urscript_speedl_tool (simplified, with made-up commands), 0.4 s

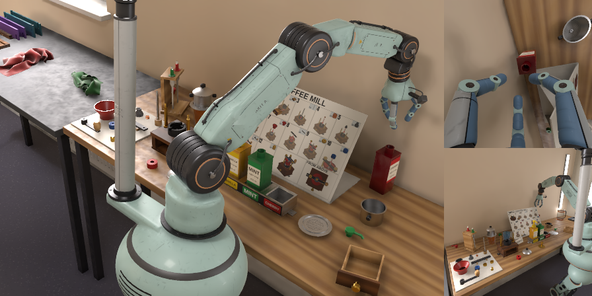R 553 772 1415, 19 97 11, -98 20 0, 45, tips 0 -31 146, 26 15 147, -26 15 147. Base. Camera 1036, 1 53 85, 100 -3 0

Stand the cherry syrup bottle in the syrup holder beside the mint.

speedl(in_tool([0.014, 0.021, 0.126, -0.42, 0.24, 0.02]), a=5)
rq_move(175)
set_thumb([0.000, 0.000, 0.000])
set_index([0.000, 0.000, 0.000])
set_middle([0.000, 0.000, 0.000])
set_base([0.000, 0.000, 0.000])
